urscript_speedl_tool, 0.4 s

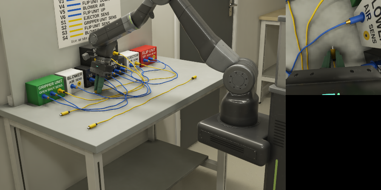R -222 575 1647, -22 96 -18, -63 0 78, 13. Base. Camera 589, -1 35 94, 100 4 0

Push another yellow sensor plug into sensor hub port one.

speedl(in_tool([0.005, -0.003, -0.027, 0.00, 0.00, 0.00]), a=5)
rq_move(255)
set_base([0.000, 0.000, 0.000])
